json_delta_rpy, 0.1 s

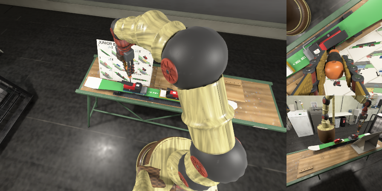R 518 362 249, 1 -2 -100, 57 82 -1, 31. Base. Camera 40 205 867, 46 6 -89, 14 -99 0

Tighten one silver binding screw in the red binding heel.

{"arm": {"position": {"x": -0.2, "y": -0.2, "z": -0.9}, "rotation": {"roll": 0.0, "pitch": 0.0, "yaw": -10.1}, "grip": 0.16}}
